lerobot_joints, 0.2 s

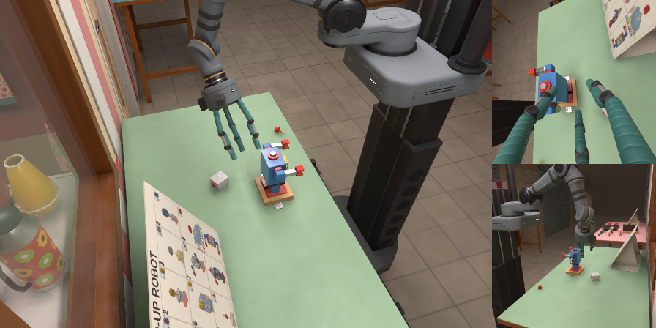R joints 5 8 57 106 27 55 -7, 507 66 169, -20 55 -81, 86 50 12, 70. Torso joints 916. Base. Camera 696 818 881, -18 -69 -71, -96 27 -3
{"j1.pos": 4.9, "j2.pos": 8.4, "j3.pos": 56.8, "j4.pos": 106.4, "j5.pos": 27.3, "j6.pos": 54.7, "j7.pos": -7.0, "grip.pos": 55, "t1.pos": 916.4, "forward.pos": 0.0, "left.pos": 0.0, "turn_left.pos": 0.0}

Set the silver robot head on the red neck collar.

{"j1.pos": 6.6, "j2.pos": 14.4, "j3.pos": 60.6, "j4.pos": 110.8, "j5.pos": 42.3, "j6.pos": 54.3, "j7.pos": -30.4, "grip.pos": 55, "t1.pos": 916.4, "forward.pos": 0.0, "left.pos": 0.0, "turn_left.pos": 0.0}
